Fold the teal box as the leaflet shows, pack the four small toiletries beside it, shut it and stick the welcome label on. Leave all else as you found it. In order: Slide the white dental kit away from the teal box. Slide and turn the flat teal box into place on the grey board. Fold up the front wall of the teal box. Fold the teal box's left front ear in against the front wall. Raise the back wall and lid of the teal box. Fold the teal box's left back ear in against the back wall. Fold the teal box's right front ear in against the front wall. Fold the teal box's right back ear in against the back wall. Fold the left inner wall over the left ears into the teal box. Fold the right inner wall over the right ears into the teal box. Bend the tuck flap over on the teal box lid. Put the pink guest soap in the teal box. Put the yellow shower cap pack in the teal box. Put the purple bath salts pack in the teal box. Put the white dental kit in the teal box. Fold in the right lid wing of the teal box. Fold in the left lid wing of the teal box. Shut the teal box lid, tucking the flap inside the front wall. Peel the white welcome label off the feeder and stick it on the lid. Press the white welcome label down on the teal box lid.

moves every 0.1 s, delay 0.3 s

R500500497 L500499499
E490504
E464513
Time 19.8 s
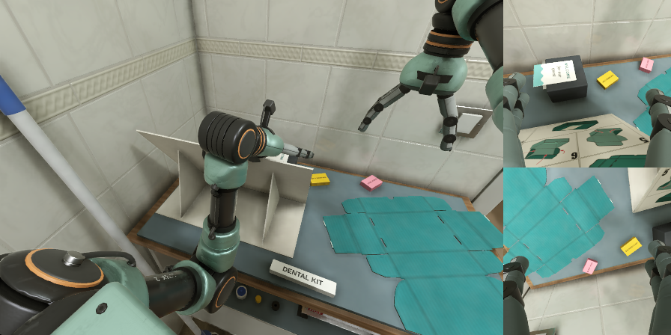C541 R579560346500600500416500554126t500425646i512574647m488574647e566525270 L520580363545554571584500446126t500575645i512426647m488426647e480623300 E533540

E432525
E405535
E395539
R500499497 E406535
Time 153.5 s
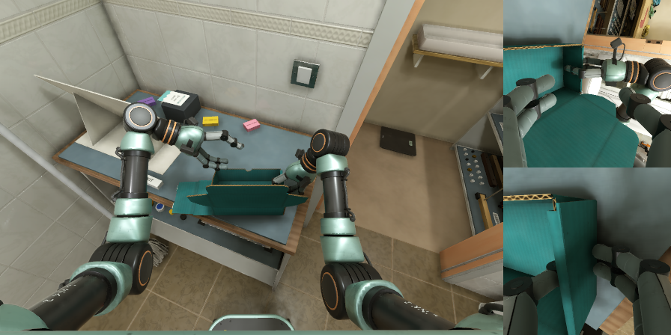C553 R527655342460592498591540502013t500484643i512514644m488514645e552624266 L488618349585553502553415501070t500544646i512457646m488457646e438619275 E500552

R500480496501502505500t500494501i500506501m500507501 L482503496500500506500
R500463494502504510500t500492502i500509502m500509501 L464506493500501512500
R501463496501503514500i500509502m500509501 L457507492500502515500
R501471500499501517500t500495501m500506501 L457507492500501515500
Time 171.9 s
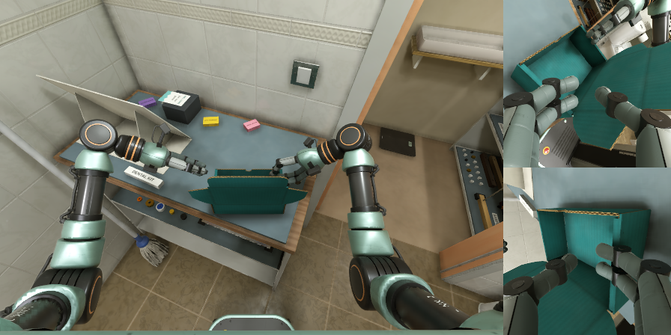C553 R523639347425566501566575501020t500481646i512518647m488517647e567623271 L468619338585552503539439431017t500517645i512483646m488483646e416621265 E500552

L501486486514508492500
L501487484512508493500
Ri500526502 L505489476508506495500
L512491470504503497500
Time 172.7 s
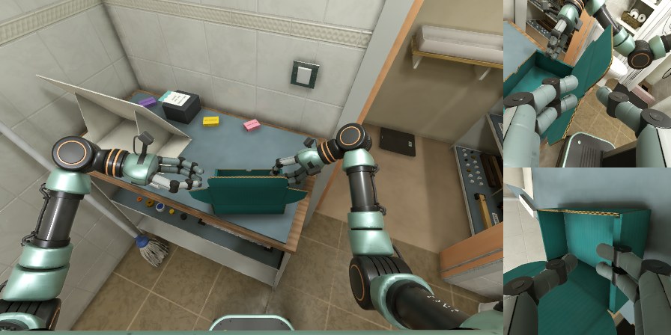C553 R523639347425566501566575501020t500481646i512518646m488518647e567623271 L471607321594535500514462408020t500519645i512482647m488482647e403619250 E500552

L501503507483494500500
L498502507483494500500
Rm500531503 L499502507483494500500
Ri500524504 L501502507483494500500
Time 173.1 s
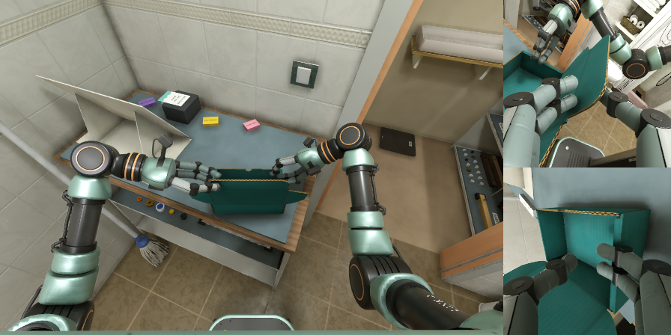C553 R523639347425566501566575501020t500481646i512518646m488518647e566623271 L481606320594534500517451414020t500519645i512482647m488482647e415625252 E500552

L501502508483494501500m500502499
L500502509482494501500
L500502509482494500500
Rm500530503 L501502509483494500500t500498500m500503499
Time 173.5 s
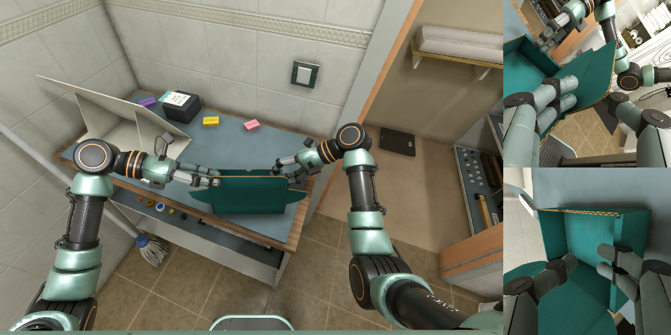C553 R523639347425566501566575501020t500481646i512518646m488518647e567623272 L481607321594534500523434428022t500520646i512482647m488481647e417625253 E500552

L501503509483494501500t500497500
L500504510482493501500
L501505510482493501500t500496499m500504498
L501506509482494501500
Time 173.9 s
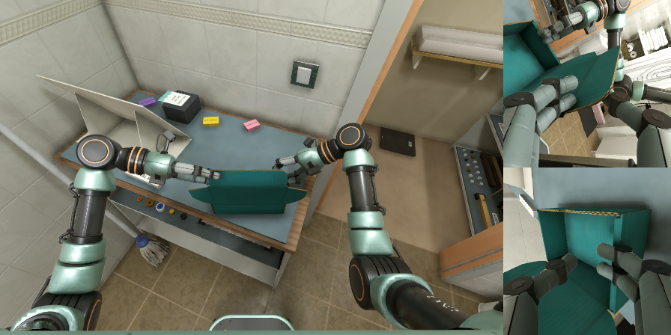C553 R523639347425566501566575501020t500481646i512518647m488518647e567623271 L480607325594534499529417452023t500521646i512482647m488480647e418625256 E500552

Ri500523503 L501507509482494500500t500495499
L501509510483493501500t500494499
Ri500523504 L501512511484494501500t500494498
L501515512485495501500t500492498
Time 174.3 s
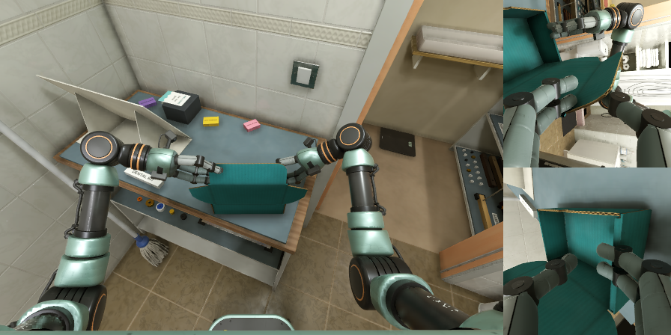C553 R523639347425566501566575501020t500481646i512518647m488518647e567623271 L480608328594534499533409474023t500522646i512482647m488481647e420624259 E500552

L501518512490496501500m500501500
L501521511t500490497m500499501
L501523508499500501500t500489497m500498501
L501524505502501501500m500498501
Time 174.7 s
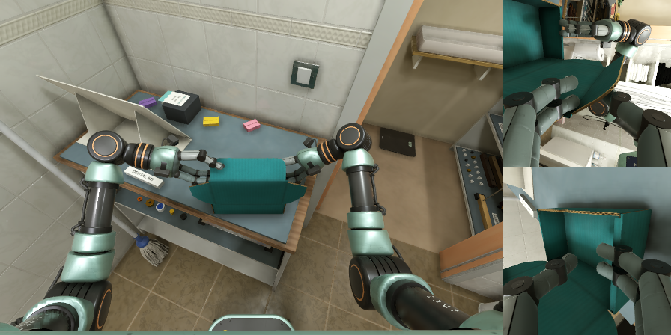C553 R523639347425566501566575501020t500481646i512518647m488518647e567623272 L480612332594533499533406501023t500523647i512482647m488485645e422624261 E500552

Ri500523503m500530503 L501523501504501501500t500488496m500498501
L500518499504501501500t500488496
L494498504t500488496
R501517498i500523503 L486478510m500499500
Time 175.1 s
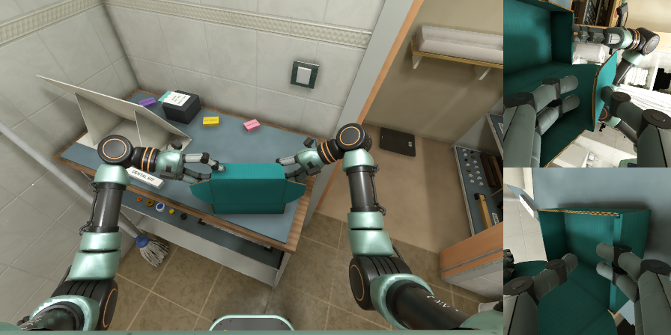C553 R523639347425566501566575501020t500481646i512518647m488518647e567623271 L480618334594533499533406504023t500523646i512482647m488484646e424625260 E500552

R501509499 L473475508
R501499500i500522503 L464481502t500497499
R500487499m500528503 L475490499t500501500
R501481499i500515502m500522502 L492496499t500506502
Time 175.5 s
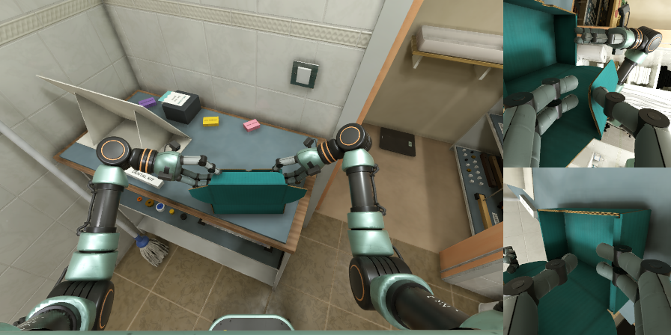C553 R523638347425566501566575501020t500481646i512518647m488518647e566623271 L477618335594534500534406500014t500514644i512482647m488483647e421624261 E500552

R502485499i500501500m500510501 L501498499t500508503
R502493498i500484498m500487499
Ri500481497m500476497
Ri500484497m500477496
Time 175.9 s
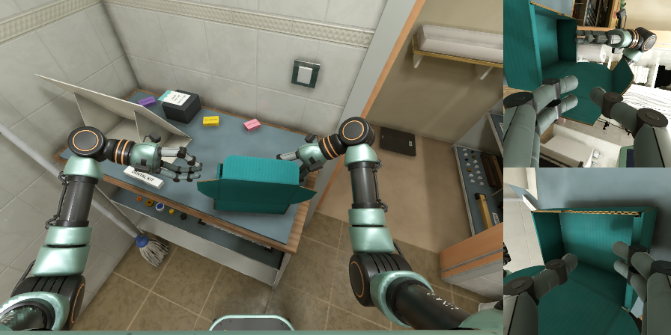C553 R523634346425567500567575499040t500481646i512536650m488539650e567622272 L467613335594534500534406500013t500512643i512482647m488482647e411619260 E500552

Rm500485497
hold
L501500498
R501501499 L500499497
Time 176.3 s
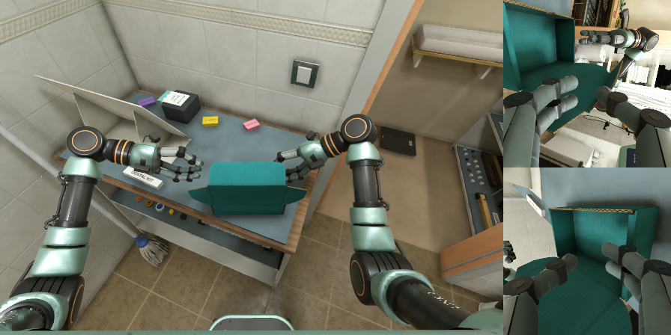C553 R523631346425566500566575499029t500481646i512524648m488529649e567622272 L467613334594534500534406500020t500519646i512482647m488482647e410619260 E500552

L500499497
R500500499
hold
hold
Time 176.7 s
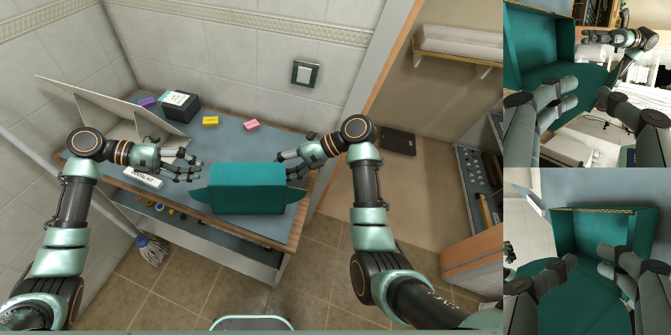C553 R523632346425566500566575500021t500481646i512518647m488519647e567622271 L467613334594534500534406500020t500519646i512482647m488482647e409619259 E500552

L491487507506501505500t500506500i500495500m500495500
L481475516511502510500t500514500i500486500m500486500
L477471519513502512500t500522500i500478500m500478500
L478471519513502512500t500519500i500480500m500480500
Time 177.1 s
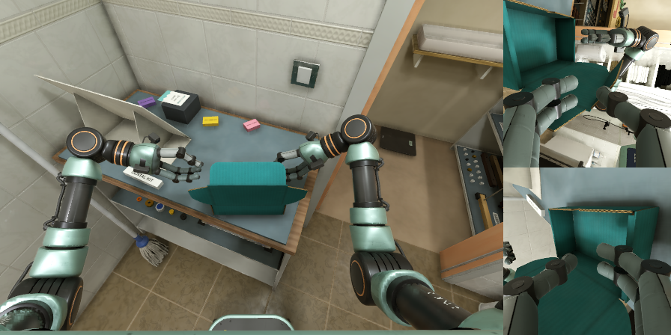C553 R523632346425566500566575499021t500481646i512518647m488519647e567622271 L467612334594535500535406499020t500519646i512482647m488482647e409619259 E500552

L478469519513501513500
L480472517512501512500
L488482510508501507500
L496493503
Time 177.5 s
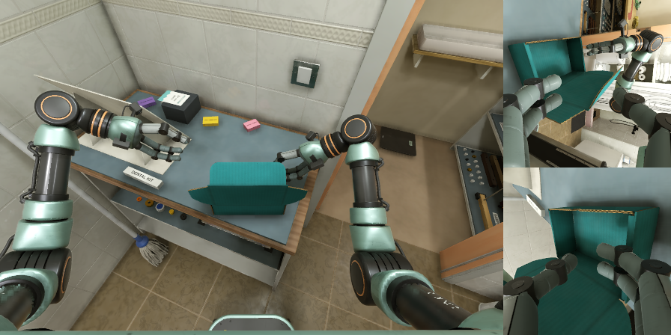C553 R523632346425566500566575499021t500481646i512518647m488519647e567622271 L458602342587549504549414483057t500538646i512464647m488464647e405611269 E500552

hold
hold
hold
hold
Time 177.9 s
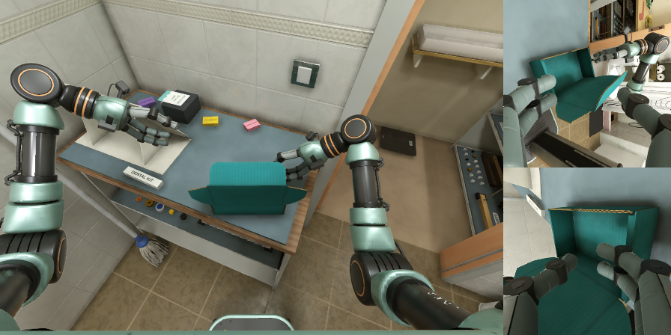C553 R523632346425566500566575499021t500481646i512518647m488519647e567622271 L452594347581557509557423472067t500542646i512458647m488458647e403605276 E500552

hold
L502499498
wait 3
B501500497
B502502486
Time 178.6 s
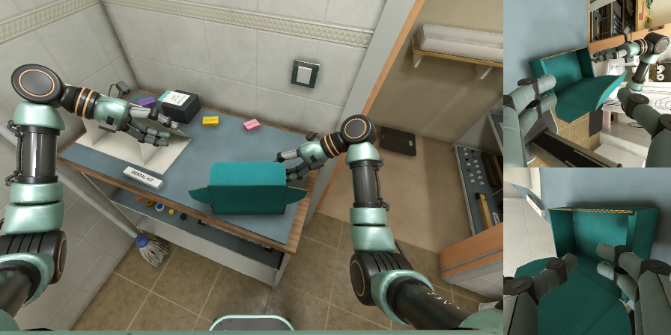C553 R523632346425566500566575499021t500481646i512518647m488519647e567622271 L452594347582557509557423472067t500543646i512458647m488458647e403606276 E500552

B505503472
B507504458
L501499500 B510505446
B511507437
B512507431
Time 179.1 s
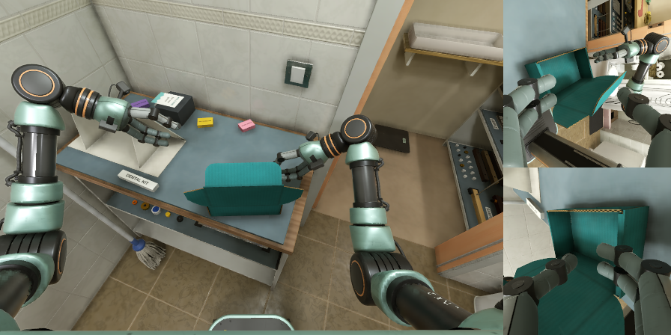C553 R523632346425566500566575500021t500481646i512518647m488519647e568622271 L452594347582557509557423472067t500543646i512458647m488458647e404606278 E500552

B513507426
B514507426
B512507431
B511506438
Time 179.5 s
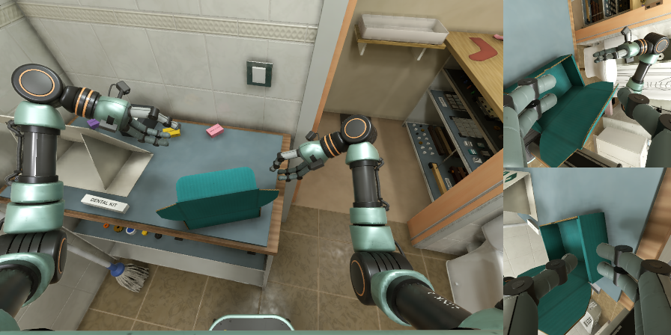C553 R523632346425566500566575499021t500481646i512518647m488519647e567622271 L452594347582557509557423473067t500543646i512458647m488458647e403606276 E500552

B509505447
B507504459
B505503472
B502501486
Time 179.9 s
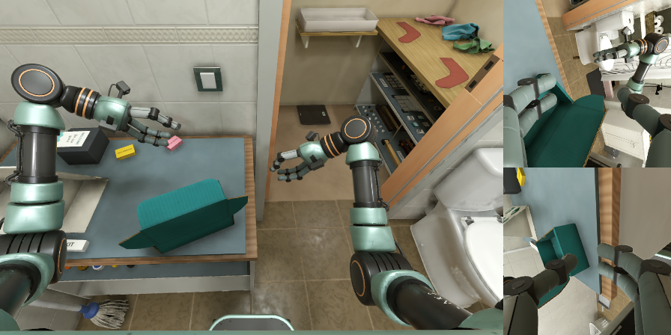C553 R523632346425566500566575499021t500481646i512518647m488519647e567622271 L452594347582557509557423473067t500543646i512458647m488458647e403606275 E500552

hold
hold
hold
hold
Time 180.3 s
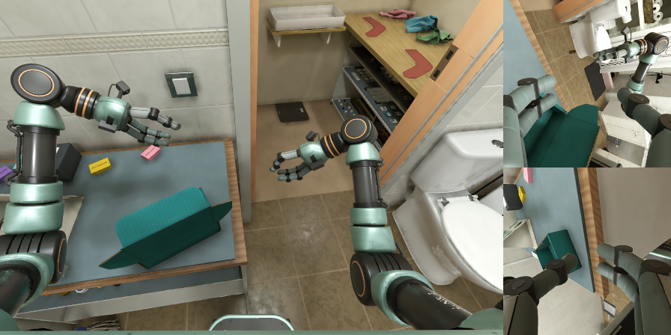C553 R523632345425566500566575499021t500481646i512518647m488519647e567622271 L452594347582557509557423473067t500543646i512458647m488458647e403606275 E500552

hold
hold
hold
hold
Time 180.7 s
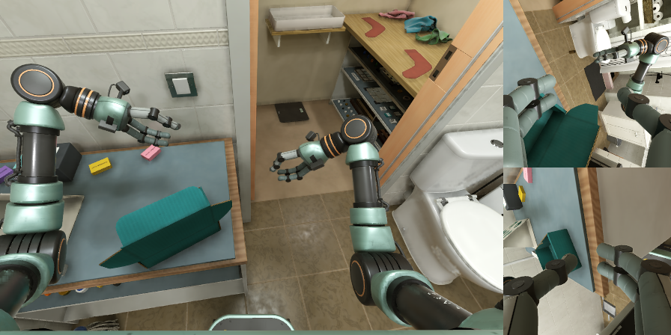C553 R523632346425566500566575500021t500481646i512518647m488519647e567622271 L452594347582557509557423472067t500543646i512458647m488458647e403606276 E500552

L489511510503501507500
L476523521505502513500
L471527527506502516500
L472527526506502516500
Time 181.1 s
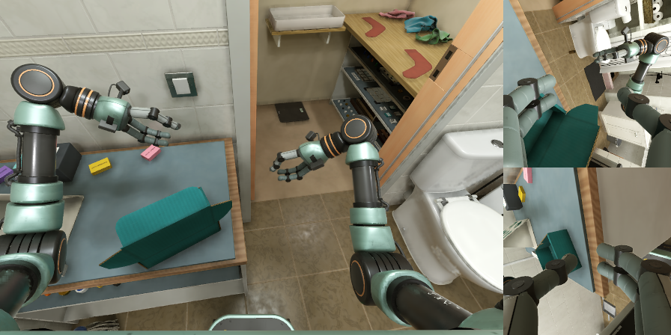C553 R523632346425566500566575500021t500481646i512518647m488519647e567622271 L452594347582557509557423472067t500543646i512458647m488458647e403606276 E500552

L473527525507502516500
L473527524507502516500
L473526524507502516500
L473526525507502517500
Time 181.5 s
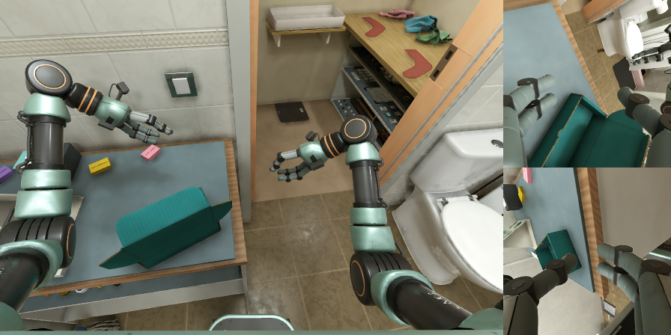C553 R523632346425566500566575499021t500481646i512518647m488519647e567622271 L439608359566574513572441464067t500543646i512458647m488458647e406603281 E500552

L473527526507502516500
L473528526507501516500
L472527525507501517500
L474526524507502516500
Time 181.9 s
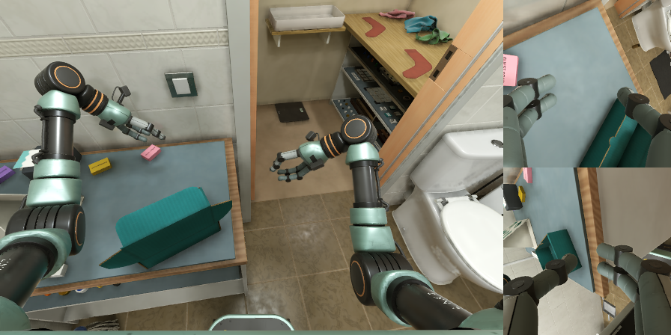C553 R523632346425566500566575499021t500481646i512518647m488519647e567622271 L427620370548586518582463456068t500543646i512458647m488458647e410600286 E500552

L478521520508501513500
L483517515508500510500
L486514512508500509500
L488511510508501508500
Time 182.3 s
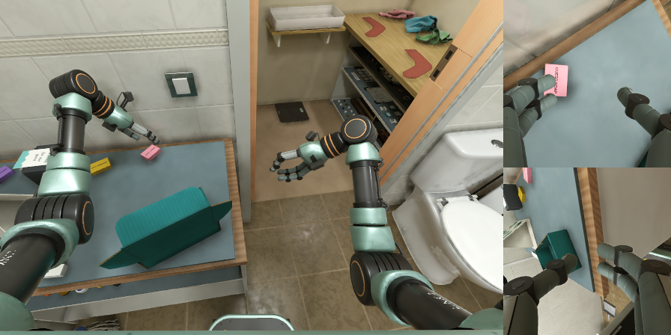C553 R523632346425566500566575499021t500481646i512518647m488519647e567622271 L414632381529592525586487451068t500543646i512458647m488458647e413598290 E500552

L493507506506500505500
hold
hold
L500499499500500500500
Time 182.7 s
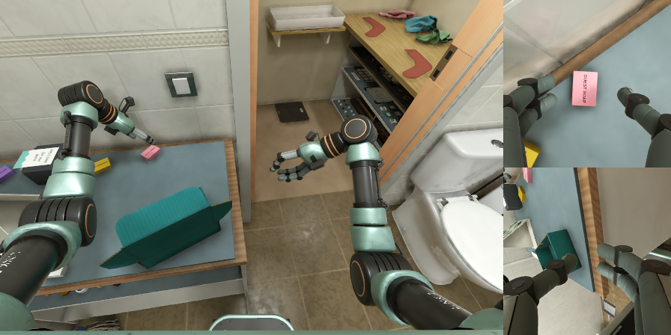C553 R523632346425566500566575499021t500481646i512518647m488519647e567622271 L408638387518592535586503450068t500543646i512458647m488458647e414599290 E500552

hold
hold
L501498499
hold
hold
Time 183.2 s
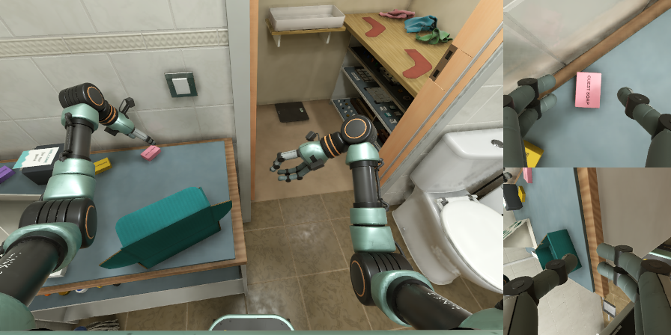C553 R523632346425566500566575499021t500481646i512518647m488519647e567622271 L408639387517592536587504450068t500543646i512458647m488458647e414600289 E500552

L501497499
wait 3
L501515498498500500500t500495500i500505500m500505500
L501530498496501500500
L501533498496501500500m500505500
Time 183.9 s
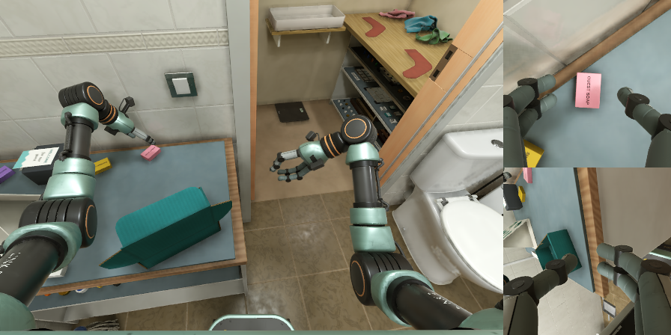C553 R523632346425566500566575499021t500481646i512518647m488519647e567622271 L408638388517592536587504450068t500543646i512458647m488458647e414600290 E500552

L500525499498500501500t500495500i500505500m500505500
L500521498t500495500i500505500m500505500
L500517498t500495500i500505500m500505500
L500510498t500495500i500505500m500505500
